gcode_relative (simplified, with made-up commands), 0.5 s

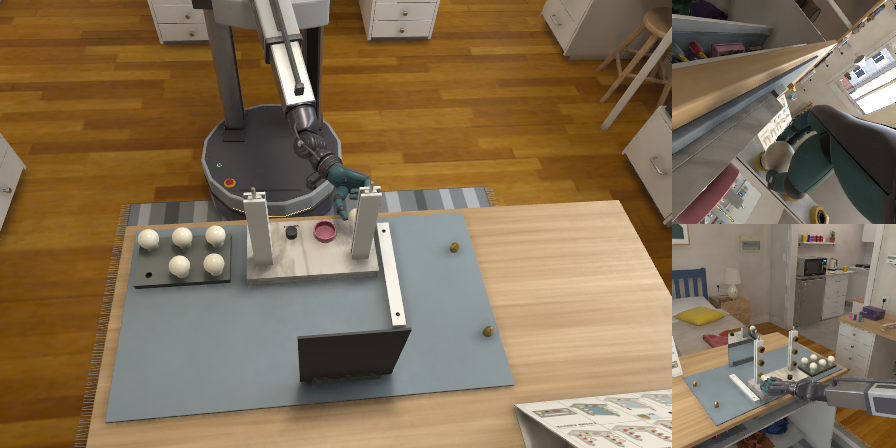R 798 268 89, 100 1 6, 0 99 -16, 38, tips 15 18 122, 24 71 123, 7 72 123, -9 31 77, -18 32 69. Base. Camera 1414 148 973, -56 6 -83, 4 100 5

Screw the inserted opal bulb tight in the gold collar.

G91 G1 X0.4 Y0.7 Z2.6 A40.3 B2.5 C0.9 S21.8
M100 (thumb) 0.7 7.6 -2.4
M100 (index) 0.0 -5.5 -1.0
M100 (middle) 0.5 -5.4 -1.6
M100 (ring) 0.2 -1.2 -4.5
M100 (little) 1.8 -1.2 -5.8
